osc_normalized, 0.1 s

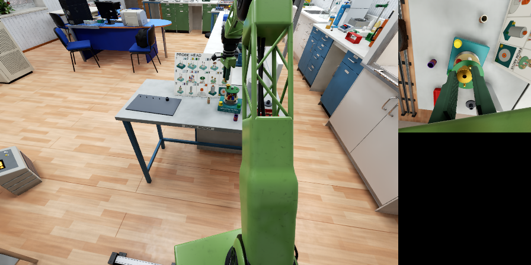R 921 -195 211, 0 0 -100, 100 5 0, 23. Base. Camera 20 176 679, 71 -16 -69, -22 -97 0

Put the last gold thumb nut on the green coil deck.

[-0.016, -0.076, 0.017, 0.004, 0.000, 0.222, 0.67, 0.000, 0.000, 0.000]
